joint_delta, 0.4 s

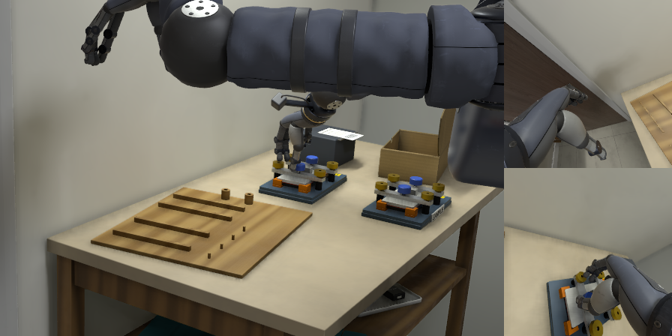R joints 35 76 -61 93 27 -56 91, 503 -569 68, 8 -9 -99, 65 -75 12, 38, tips 18 21 124, 24 74 125, 6 73 126, -10 40 66, -21 38 59. L joints 86 12 -67 86 49 -97 62, 611 -4 357, 0 0 -100, -100 0 0, 96, tips 15 12 123, 21 -106 124, 4 -106 125, -13 -107 122, -28 -104 102. Torso joints 751. Base. Camera 73 1142 578, 27 -92 -29, -95 -30 6

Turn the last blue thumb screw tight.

R498527500497605522436499t497500500i500499500m500500500r500500500l501500499 L500498499497500501499500 B500500500
